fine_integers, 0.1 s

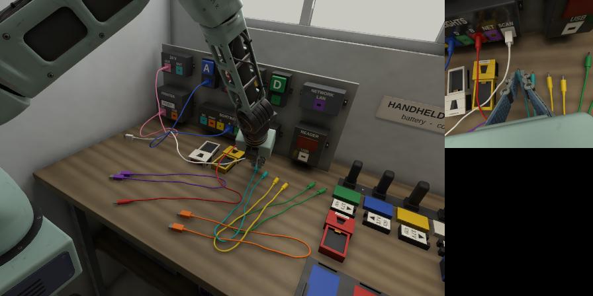R 658 -149 843, 56 11 -82, 19 -98 0, 8. Base. Camera -11 -394 1307, 75 42 -52, 53 -84 8
65776,-14856,84331,-29273,-2873,-9245,847,0,0,0

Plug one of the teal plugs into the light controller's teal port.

65786,-14851,83895,-29258,-2879,-9259,2835,2,2,0
